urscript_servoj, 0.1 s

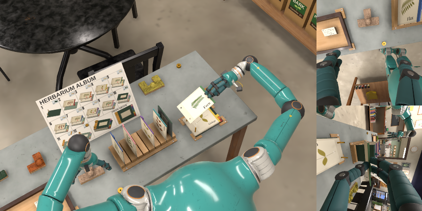R joints 68 74 -39 77 -26 89 92, 493 -233 194, -24 92 -30, -7 29 95, 0, tips 0 -7 144, 12 7 146, -12 7 146. L joints 90 130 -45 136 -53 92 -53, 271 365 243, 0 1 -100, 0 -100 -1, 126, tips 0 75 145, 12 -74 147, -12 -74 147. Torso joints 412. Base. Camera -402 269 1620, 53 -15 -83, -32 -95 -3
servoj([1.1876, 1.2984, -0.6836, 1.3442, -0.4596, 1.5517, 1.6051]) # right
rq_move(255) # right
set_thumb([0.000, -0.007, 0.144]) # right
set_index([0.012, 0.007, 0.146]) # right
set_middle([-0.012, 0.007, 0.146]) # right
servoj([1.5753, 2.2685, -0.7821, 2.3806, -0.9305, 1.6029, -0.9239]) # left
rq_move(0) # left
set_thumb([0.000, 0.075, 0.145]) # left
set_index([0.012, -0.074, 0.147]) # left
set_middle([-0.012, -0.074, 0.147]) # left
set_torso([0.412])
set_base([0.000, 0.000, 0.0000])

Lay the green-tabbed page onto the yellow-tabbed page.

servoj([1.0939, 1.2320, -0.6822, 1.2077, -0.4183, 1.6373, 1.4623]) # right
set_thumb([0.000, 0.010, 0.135]) # right
set_index([0.012, -0.008, 0.139]) # right
set_middle([-0.012, -0.009, 0.138]) # right
servoj([1.5746, 2.2676, -0.7815, 2.3805, -0.9311, 1.6039, -0.9231]) # left
